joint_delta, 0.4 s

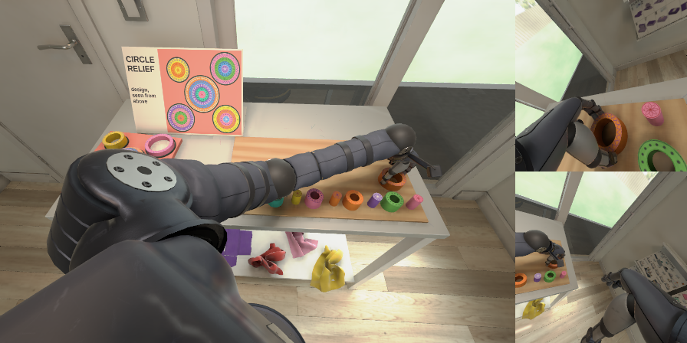R joints 91 34 -64 117 -115 105 -108, 499 -101 348, 0 0 -100, 100 0 0, 96, tips 15 -12 123, 21 106 124, 4 106 125, -13 107 122, -28 104 102. L joints 48 8 -34 61 21 -64 16, 708 99 40, 0 0 -100, -98 19 0, 67, tips 15 -4 125, 24 -88 126, 6 -86 125, -10 -40 64, -21 -39 57. Torso joints 705. Base. Head 49 52. Camera 100 57 609, 40 47 -79, 75 -66 0

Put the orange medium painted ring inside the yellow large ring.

R500500500500500500500500 L508503503521503474503485t500481499i499511500m500511498r500500496l500499497 B500500500
